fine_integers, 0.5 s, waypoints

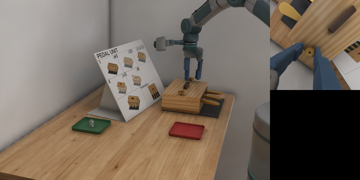R 519 517 97, 0 -1 -100, -50 87 -1, 36. Base. Camera -1160 123 561, 89 35 -30, 38 -93 2
51857,51685,9691,8106,-30327,99,3644,0,0,0

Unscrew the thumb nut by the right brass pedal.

52089,51491,9584,7498,-30533,77,2144,-8,0,2
